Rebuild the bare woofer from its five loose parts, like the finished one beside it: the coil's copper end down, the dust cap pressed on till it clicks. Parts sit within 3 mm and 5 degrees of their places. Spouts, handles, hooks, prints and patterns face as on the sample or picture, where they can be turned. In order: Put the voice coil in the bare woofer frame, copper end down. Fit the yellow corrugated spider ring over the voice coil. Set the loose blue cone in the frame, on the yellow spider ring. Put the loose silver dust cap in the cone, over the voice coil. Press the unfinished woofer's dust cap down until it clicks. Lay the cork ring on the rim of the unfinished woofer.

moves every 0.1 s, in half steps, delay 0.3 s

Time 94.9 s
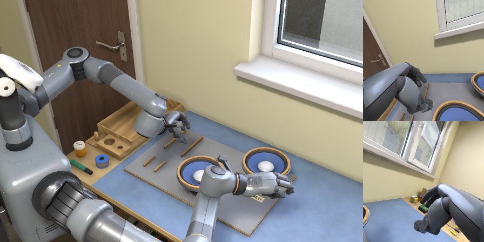C537 R566750500556579526583448479044t517516624i526577624m506577624r487540567e493717406 L493739565548585520494525403045t517484624i526423625m506423625r487460567e406683589

L494496499
hold
hold
hold
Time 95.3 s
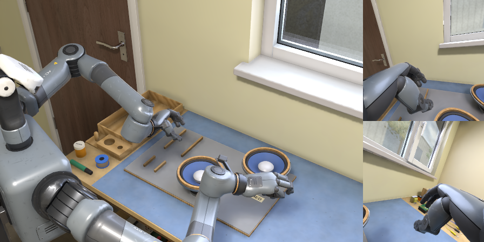C537 R566750500556579526583448479044t517516624i526577624m506577624r487540567e493717406 L490736564558579522497530405045t517484624i526423625m506423625r487460567e404681590

hold
hold
hold
hold
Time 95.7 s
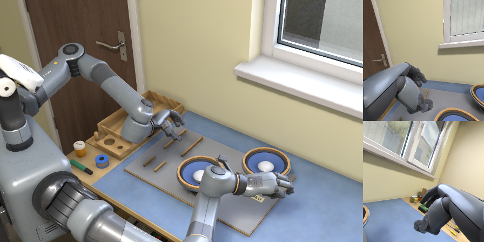C537 R566750500556579526583448479044t517516624i526577624m506577624r487540567e493717406 L490737564557579522497530405045t517484624i526423625m506423625r487460567e404681590

hold
hold
hold
hold
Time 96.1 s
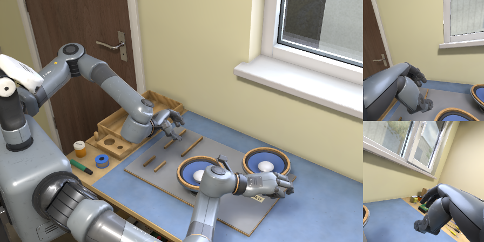C537 R566750500556579526583448479044t517516624i526577624m506577624r487540567e493717406 L490737564557579522497530405045t517484624i526423625m506423625r487460567e404681590

done
